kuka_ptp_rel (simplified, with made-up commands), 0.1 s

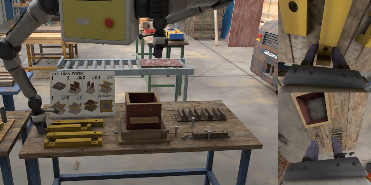R joints 99 49 -125 134 75 -63 -21, 349 -200 450, -2 5 -100, 95 30 0, 40. L joints 8 55 -88 75 30 -14 -12, 134 423 20, 4 -13 -99, -95 -31 0, 49. Torso joints 642. Camera -1210 -423 826, 91 19 -36, 21 -98 2

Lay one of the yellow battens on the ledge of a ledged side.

R: PTP_REL {A1 0.00, A2 0.04, A3 -0.03, A4 0.06, A5 -0.03, A6 -0.02, A7 0.02}
L: PTP_REL {A1 -0.04, A2 -0.05, A3 -0.01, A4 -0.10, A5 0.05, A6 0.07, A7 -0.05}
